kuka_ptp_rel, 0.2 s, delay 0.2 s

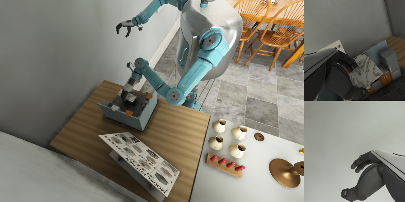R joints 80 76 -94 119 5 -48 89, 546 -362 302, 52 -5 -85, 85 -9 52, 56, tips 15 11 124, 24 82 126, 6 82 125. L joints 50 32 -57 107 4 -110 107, 531 241 224, 31 3 -95, -48 -85 -19, 53, tips 16 -11 124, 24 -79 125, 6 -79 125. Torso joints 391. Base. Camera 388 786 917, -1 -57 -82, -99 11 -6

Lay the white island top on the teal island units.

R: PTP_REL {A1 0.05, A2 -0.03, A3 0.01, A4 0.05, A5 0.06, A6 -0.08, A7 -0.06}
R: GRIP(56.6)
L: PTP_REL {A1 0.94, A2 -8.08, A3 -0.49, A4 -14.35, A5 1.37, A6 3.93, A7 -2.02}
L: GRIP(38.1)
